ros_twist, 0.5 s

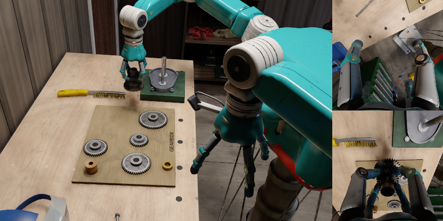R 447 -388 1023, 1 0 -100, -44 90 -1, 36, tips 0 -23 122, 23 0 122, 0 26 123, -26 0 123. L 390 229 1182, 0 0 -100, 0 -100 0, 126, tips 0 73 123, 73 0 123, 0 -73 123, -73 0 123. Camera 655 617 1628, -26 -76 -59, -96 28 5

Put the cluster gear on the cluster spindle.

right_twist: {linear: {x: -0.174, y: -0.104, z: 0.096}, angular: {x: 0.01, y: 0.01, z: 0.00}}
right_gripper: {position: 0.022}
right_thumb: {thumb_x: 0.000, thumb_y: -0.002, thumb_z: 0.000}
right_index: {index_x: 0.002, index_y: 0.002, index_z: 0.002}
right_middle: {middle_x: 0.000, middle_y: 0.002, middle_z: 0.002}
right_ring: {ring_x: 0.000, ring_y: 0.002, ring_z: -0.002}
left_twist: {linear: {x: 0.000, y: 0.000, z: 0.000}, angular: {x: 0.00, y: 0.00, z: 0.00}}
left_gripper: {position: 0.126}
left_thumb: {thumb_x: 0.000, thumb_y: 0.000, thumb_z: 0.000}
left_index: {index_x: 0.000, index_y: 0.000, index_z: 0.000}
left_middle: {middle_x: 0.000, middle_y: 0.000, middle_z: 0.000}
left_ring: {ring_x: 0.000, ring_y: 0.000, ring_z: 0.000}
